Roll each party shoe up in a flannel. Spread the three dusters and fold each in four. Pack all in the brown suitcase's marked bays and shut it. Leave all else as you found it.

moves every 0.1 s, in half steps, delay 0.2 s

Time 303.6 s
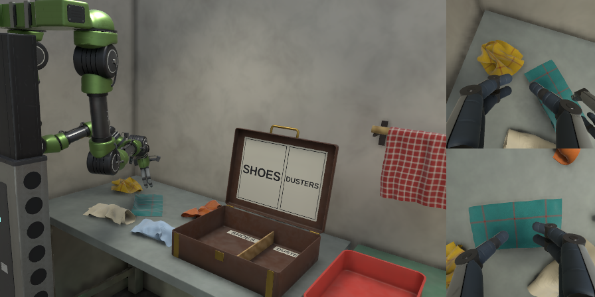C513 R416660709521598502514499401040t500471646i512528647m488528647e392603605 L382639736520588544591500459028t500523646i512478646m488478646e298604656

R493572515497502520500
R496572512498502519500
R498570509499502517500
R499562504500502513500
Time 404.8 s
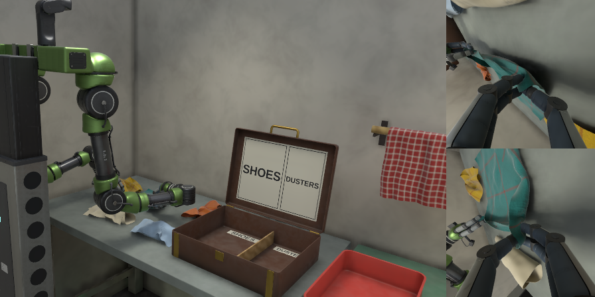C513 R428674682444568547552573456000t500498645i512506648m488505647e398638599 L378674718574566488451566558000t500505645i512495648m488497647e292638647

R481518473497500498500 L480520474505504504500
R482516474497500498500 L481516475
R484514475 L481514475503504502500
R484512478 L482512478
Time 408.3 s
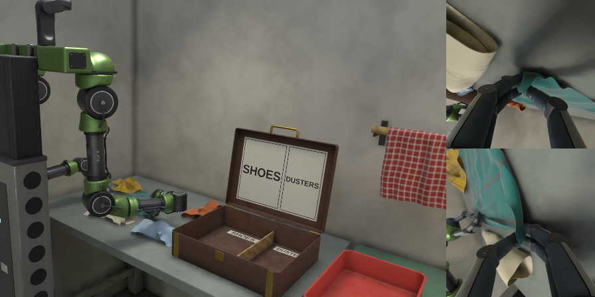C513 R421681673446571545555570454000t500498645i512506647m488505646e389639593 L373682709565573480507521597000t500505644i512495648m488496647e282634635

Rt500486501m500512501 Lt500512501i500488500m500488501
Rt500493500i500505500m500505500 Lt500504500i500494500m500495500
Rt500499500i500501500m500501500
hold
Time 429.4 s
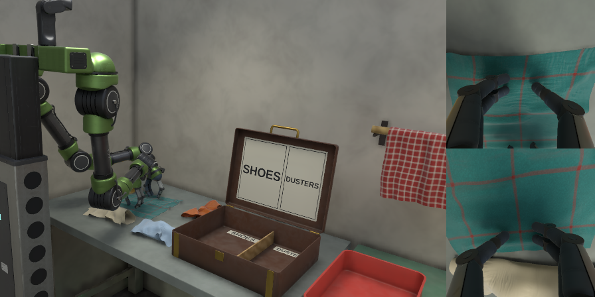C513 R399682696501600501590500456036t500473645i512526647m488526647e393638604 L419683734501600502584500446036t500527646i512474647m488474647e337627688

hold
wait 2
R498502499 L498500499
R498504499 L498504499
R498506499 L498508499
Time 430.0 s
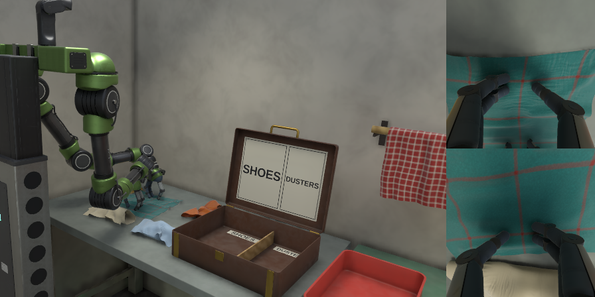C513 R399684696500600500590500457036t500473645i512526647m488526647e393638605 L419685734500600500584500446036t500527646i512474647m488474647e338626689

R498506499 L500508497
R498506499 L498510499
L498508499
hold
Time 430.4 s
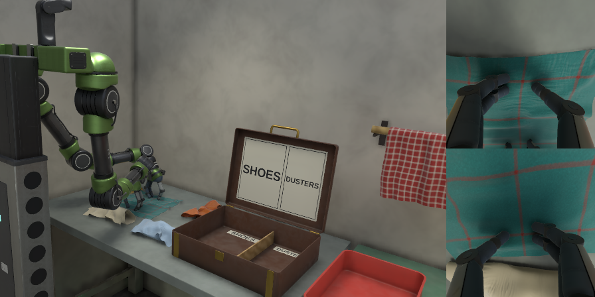C513 R399685696500600500590500457036t500473645i512526647m488526647e393638605 L420685734500600500584500446036t500527646i512474647m488474647e338626689

L498506499t500501500
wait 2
Rt500500501
Lm500499500
hold
Ri500499500
hold
Rt500504500i500495500m500496500 Lt500497500i500504500m500503500
Rt500505500m500495500 Lt500496500i500505500m500504500
R501504498t500505500i500495500 Lt500496500
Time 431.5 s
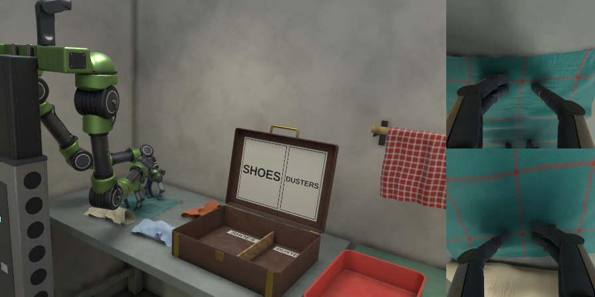C513 R398685696500600500590500457035t500473646i512526647m488526646e393638605 L420685734500600500584500446036t500527645i512474647m488474646e338626689

Rt500505500i500495500m500495500 Lt500496500i500505500m500504500
Rt500505500i500495500m500495500 L497506498t500496500i500505500m500504500
Rt500505500i500495500 Lt500496500m500504500
Rt500505500i500495500m500495500 Lt500496500i500504500m500504500
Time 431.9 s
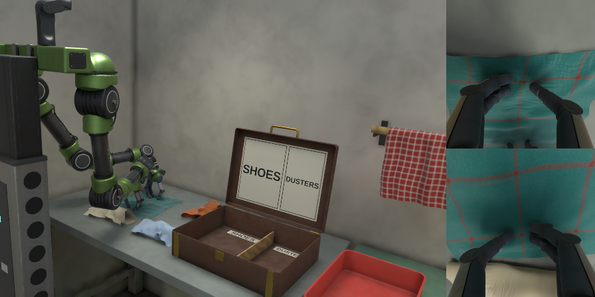C513 R399685696500600500590500457026t500478645i512521647m488521646e393638605 L420685734500600500584500446028t500523645i512479646m488478646e338626689

Rt500505500i500495500m500495500 L497508498t500496501i500504501m500504501
Rt500505500i500495500 Li500504501m500504501
Rt500505500i500495500m500495500 L497506498t500496500i500504500m500504500
R498506499t500505500i500495500m500495500 Lt500495500i500505500m500505500
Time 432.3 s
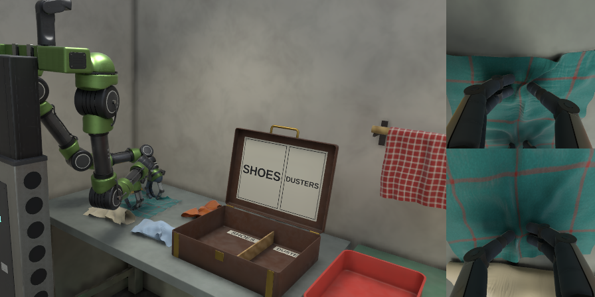C513 R399685696500600500590500457016t500483645i512516647m488516646e393638605 L420685734500600500584500446019t500518645i512483646m488482646e338626689

Rt500505500i500495500m500495500 Lt500495500i500505500m500505500
R498504499t500504500i500495500m500495500 Li500505500
Rt500504500i500495500m500495500 Lt500496500i500505500m500505500
Rt500504500i500495500m500495500 Lt500495500i500505500m500505500
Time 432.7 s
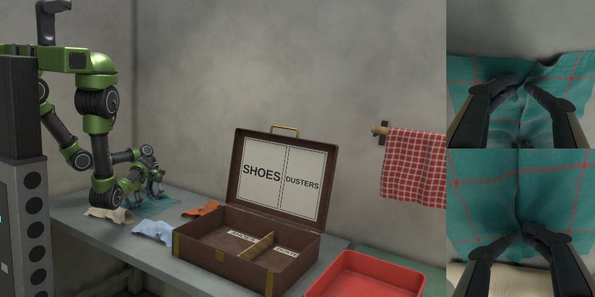C513 R399685696500600500590500457004t500489645i512511646m488511646e393638605 L420685734501600500584500446010t500514645i512488647m488487646e338626689

Rt500504500i500495500m500495500 Li500505500m500505500
Rt500499500i500494500m500495500 Lt500496500i500505500m500505500
R500506497t500499500i500498500m500494500 Lt500495500i500505500m500505500
Rt500504499i500496499m500497499 Lt500500499i500506500m500506500
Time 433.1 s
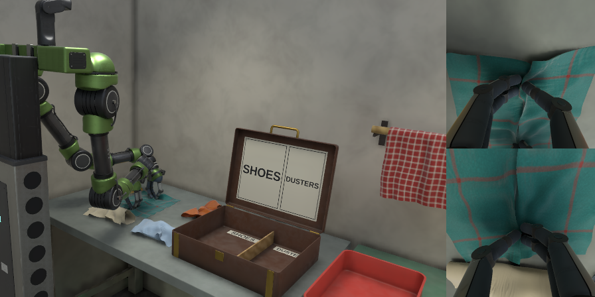C513 R399685696500600500590500457000t500492646i512508647m488506647e393638605 L420685734501600500584500446001t500510645i512493647m488491647e338626689

Rt500510496i500494497m500495497 Lt500496498i500504498m500504498
R498504499t500514494i500490495m500492495 Lt500490495i500508496m500508496
Rt500515493i500489495m500491495 Lt500484494i500510495m500511495
L498506499t500484493i500510495
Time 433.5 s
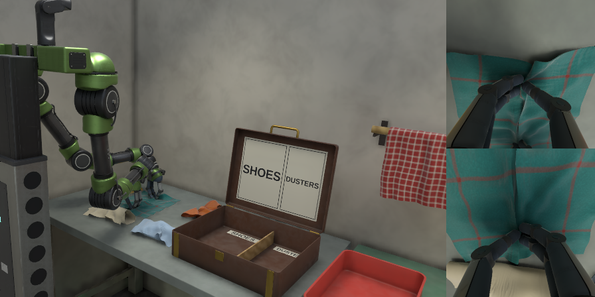C513 R399685696500600500590500457000t500491646i512507647m488504647e393638605 L419685734500600500584500446000t500511646i512497647m488493647e338626689

R500504497 Lt500485494
hold
L497508498
hold
R500506497
L497506498
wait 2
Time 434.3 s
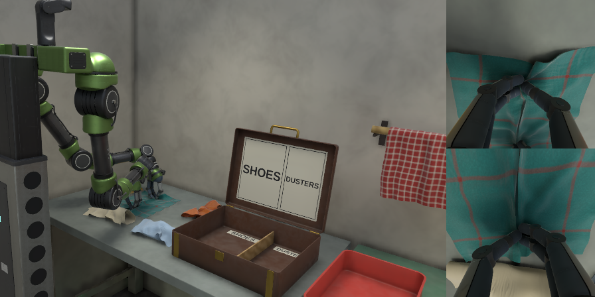C513 R398685696500600500590500457000t500493645i512505647m488504646e393638605 L420685734501600500584500446000t500509646i512497647m488494647e338626689

R500504497 L497508498
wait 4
R498506499
hold
L496506499
hold
hold
hold
R500504497
R500496497e500492500 L497498498e500492500
R500482497e500478500 L497484498e500478500
R501464498e500462500 L498464499e500460500
R498444499e500450503 L498444499e502450501
R498436499e500446503 L498436499e502446501
R498438499e500446503 L497438498e502446501
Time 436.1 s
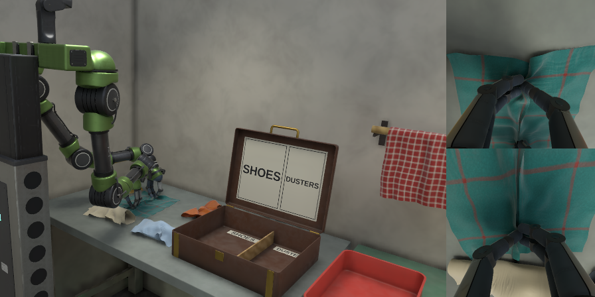C513 R399682696500600500590500457000t500494645i512504646m488504646e393635605 L420683734500600500584500446000t500508645i512497647m488495646e338623689

R498444499e500448503 L498444499e502446501
R498448499e500448503 L498448499e502446501
R498448499e500448503 L500448500e502446501
R498450499e502448501 L500448497e502446501
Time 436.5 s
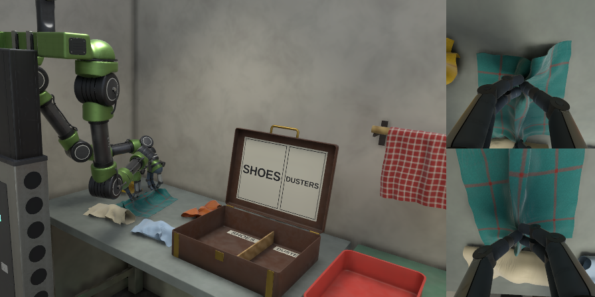C513 R399672696500600500590500457000t500494645i512504646m488504646e393626605 L419672734500600500584500446000t500508645i512497647m488495646e338614689

R500448497e502448501 L500448497e502446501
R500448497e502448501 L500448497e502446501
R498452499e502448501 L498450499e503446502
R498462499e500448500 L498460499e503446502
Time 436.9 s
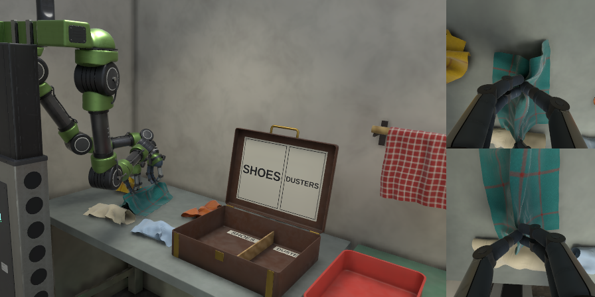C513 R399663696500600500590500457000t500494645i512504646m488504646e393617605 L419663734500600500584500446000t500508645i512497647m488495646e338605689

R498478499 L498476499e503462502
hold
hold
hold
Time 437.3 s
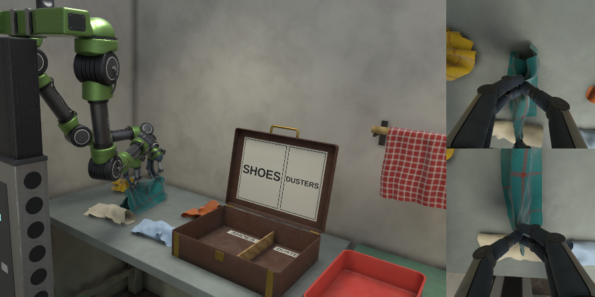C513 R399656696500600500590500457000t500494645i512504646m488504646e393608605 L420656734500600500584500446000t500508645i512497647m488495646e338596689

hold
hold
hold
hold
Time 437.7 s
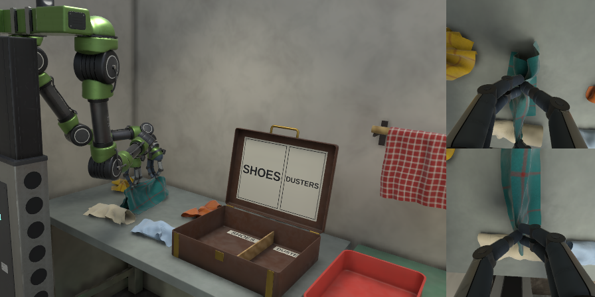C513 R399656696500600500590500457000t500494645i512504646m488504646e393608605 L420656734500600500584500446000t500508645i512497647m488495646e338596689

hold
hold
hold
hold
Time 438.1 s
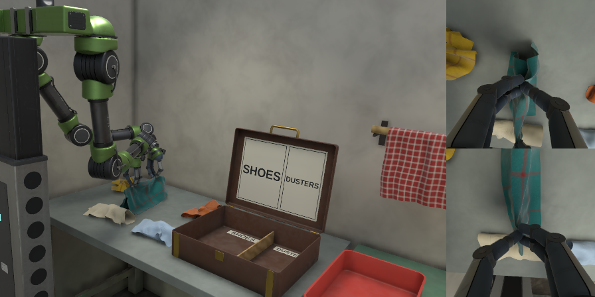C513 R399656696500600500590500457000t500494645i512504646m488504646e393608605 L419656734500600500584500446000t500508645i512497647m488495646e338596689

hold
R501488498500506497500 L502488501498490496500
R502480497498510493500 L505478504496482492500
R506472495496506489500 L507470508495482491500
R511470493494500488500 L507468508494488488500
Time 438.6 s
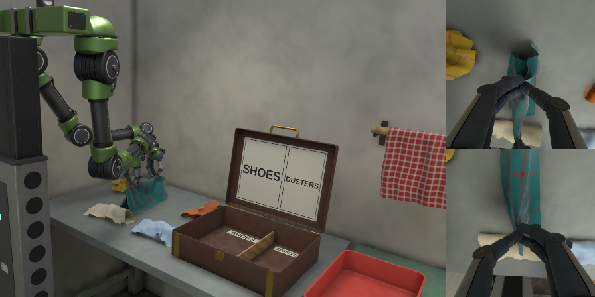C513 R399655696500600500590499456000t500494645i512504646m488504646e393608605 L420655734501600500586499448000t500508645i512497647m488495646e337596689

R518470496494496485500 L509470507493490487500
R522474497492492484500 L512474507492490484500
R531478496491488483500 L515478509492488484500
R538480497490484480500 L517482511492486481500
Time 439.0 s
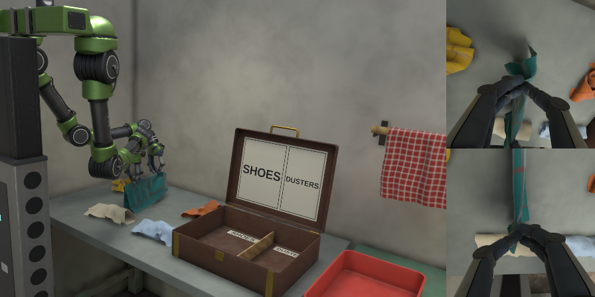C513 R401650695508600497589491455000t500494645i512504646m488504646e393608606 L422650736508600496589491456000t500508645i512497647m488495646e336597689

R549482495492480478500 L520482510492480478500
R558486497490478477500 L524484508491476475500
R565488495491474475500 L525486510493474477500
R568490497493472477500 L527490511493474477500
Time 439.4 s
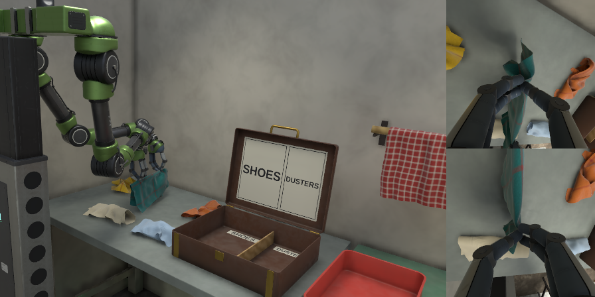C513 R409647695520598493591478465000t500494645i512504646m488504646e394607610 L425647738520598492591478465000t500508645i512497647m488495646e334597689

R569494495494472478500 L527494508496472479500
R568496497495474481500 L527496508496472479500
R567498499496474482500 L526498505499474482500
R566498500498474483500 L525498504499474482500
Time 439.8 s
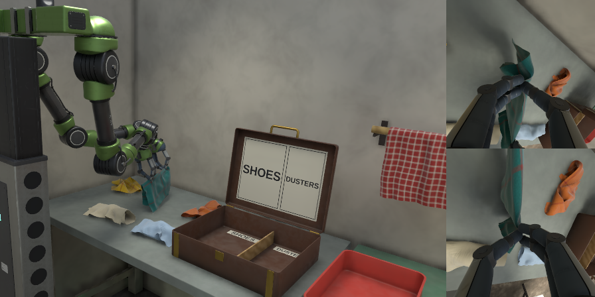C513 R421646694534594493592465481000t500495645i512504646m488504646e396607613 L430646739534594493592465481000t500508645i512497647m488495646e332599688

R563500501498476483500 L523500503499476484500
R561500499499476484500 L523500503499476484500
R558500500500478487500 L523500503500478487500
R556500500500478490500 L522502502501478488500
